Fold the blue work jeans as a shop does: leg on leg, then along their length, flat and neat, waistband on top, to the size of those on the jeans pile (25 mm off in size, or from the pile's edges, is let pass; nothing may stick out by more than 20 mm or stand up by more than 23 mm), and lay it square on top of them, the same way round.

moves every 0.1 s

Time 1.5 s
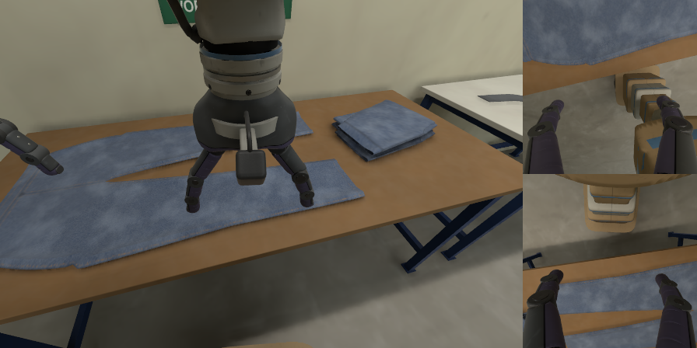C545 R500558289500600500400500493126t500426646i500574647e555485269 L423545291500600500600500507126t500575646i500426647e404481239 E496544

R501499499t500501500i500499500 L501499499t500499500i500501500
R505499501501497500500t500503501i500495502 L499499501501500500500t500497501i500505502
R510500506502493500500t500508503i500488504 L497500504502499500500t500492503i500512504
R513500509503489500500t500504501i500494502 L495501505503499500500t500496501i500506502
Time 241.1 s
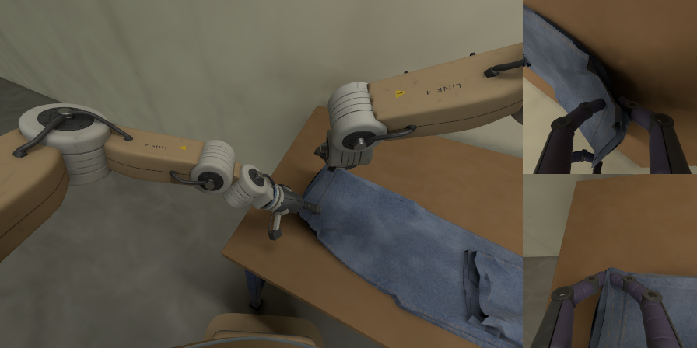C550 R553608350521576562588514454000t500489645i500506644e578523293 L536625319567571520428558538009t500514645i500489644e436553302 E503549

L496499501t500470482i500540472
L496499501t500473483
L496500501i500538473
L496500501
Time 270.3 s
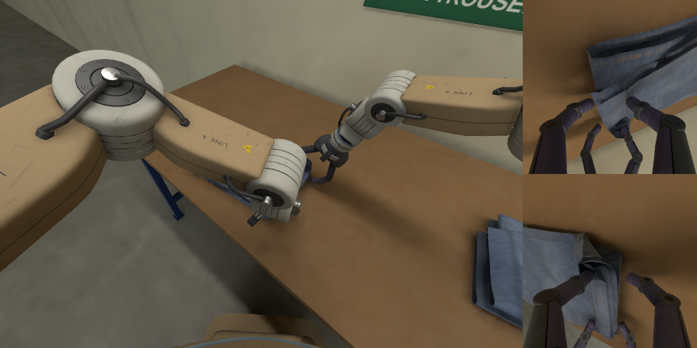C550 R538622352464592518569539439046t500468646i500531647e590537294 L518623329515580558430467563045t500531646i500470647e464536296 E503549

R499499498
hold
R499499499
R502498502501500499500
R505498504503501497500
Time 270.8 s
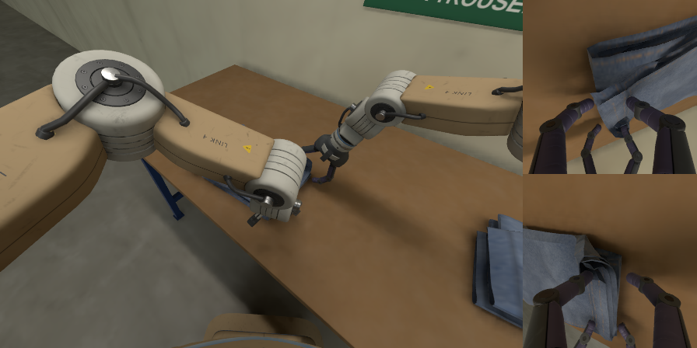C550 R539622353465592519569539439046t500468646i500531647e590537294 L518623329515580558430467563045t500531646i500470647e464536296 E503549

R506497505504502497500
R506498505503502497500
R507498506503502497500
R506498505503502497500
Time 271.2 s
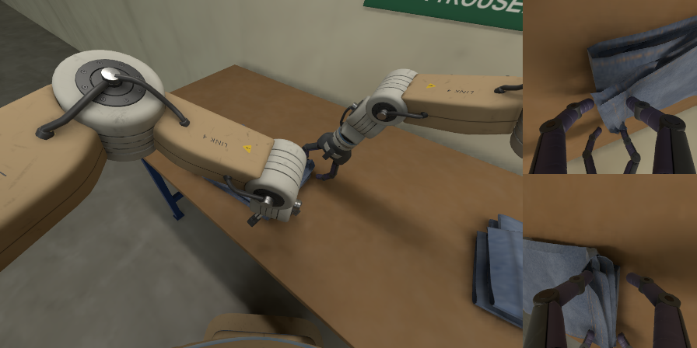C550 R542622356470592525569539439046t500468646i500531647e590536294 L518623329515580558430467563045t500531646i500470647e464536296 E503549

R507499505504502497500
R508500505504501497500
R509500505504501498500
R510500504504502498500
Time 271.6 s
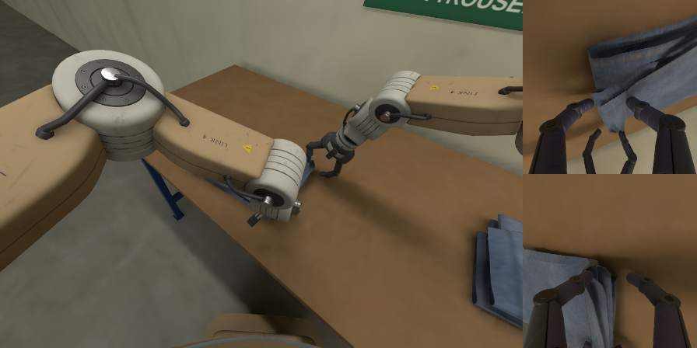C550 R546623359474592530569540439046t500468646i500531647e591536293 L518623329515580558430467563045t500531646i500470647e464536296 E503549

R509501502503502498500
R508501500502501499500
R508502497e505501499
R509501495501500500500e507499498
